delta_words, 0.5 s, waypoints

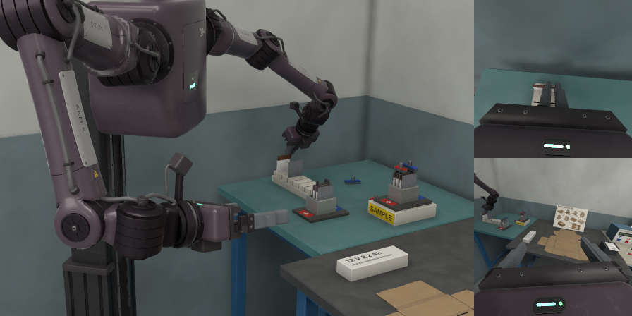R 29 381 941, 77 14 62, 63 -21 -75, 110. L 184 624 2106, -31 76 57, 88 0 48, 7. Base. Camera 732, 0 29 96, 100 -1 0

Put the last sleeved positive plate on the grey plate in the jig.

R right 0 tipaway 0 L up 81 tipaway 0 close 7 B500500500
